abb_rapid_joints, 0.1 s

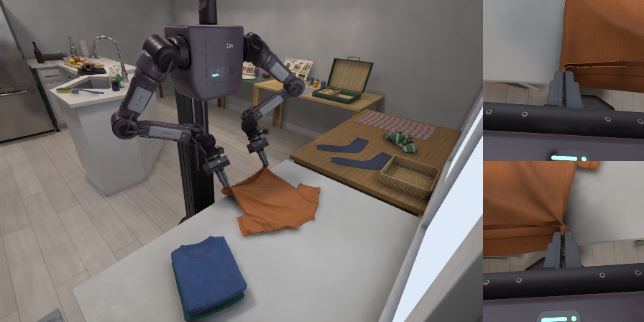R joints -21 33 -69 112 62 -38 15, 257 -98 61, 62 0 -78, 1 -100 0, 4. L joints 41 44 -142 115 76 -58 58, 252 181 61, 61 -1 -79, 0 -100 1, 2. Torso joints 865. Base. Camera 901 -661 691, -60 62 -51, 71 71 2
T_ROB_R: MoveAbsJ [-20.6,32.7,-68.8,111.8,62.2,-37.6,15.2], vmax, fine, tool0;
T_ROB_R: g_MoveTo 3.6;
T_ROB_L: MoveAbsJ [40.8,43.9,-142.2,114.8,76.4,-57.8,57.8], vmax, fine, tool0;
T_ROB_L: g_MoveTo 2.4;
Set_torso [865.2];
Set_base [0.0,0.0,0.0];

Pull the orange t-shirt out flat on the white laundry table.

T_ROB_R: MoveAbsJ [-21.5,32.0,-70.9,107.9,64.6,-29.2,17.0], vmax, fine, tool0;
T_ROB_R: g_MoveTo 5.2;
T_ROB_L: MoveAbsJ [24.6,45.8,-127.8,110.2,82.1,-47.6,46.4], vmax, fine, tool0;
T_ROB_L: g_MoveTo 0.0;
Set_torso [864.3];
Set_base [-0.1,0.0,0.0];
